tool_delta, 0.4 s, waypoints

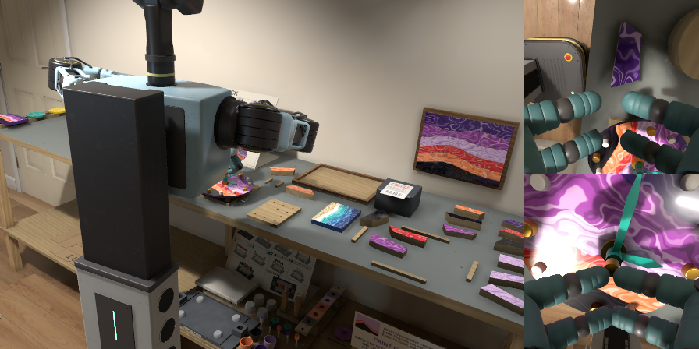R -111 577 1385, -6 100 -4, 94 4 -33, 2, tips 19 -9 109, 19 9 108, -19 6 108, -19 -6 107. L -289 523 1430, 0 100 0, 41 0 91, 14, tips 19 15 109, 19 -15 109, -19 -15 109, -19 15 109. Base. Camera 649, 1 38 93, 100 -4 0

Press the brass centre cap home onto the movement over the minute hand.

R501500500500500500498t500504498i500495497m500496498r500504497 L500500500500500500501t500500500i500500500m500500500r500500500 B500500500
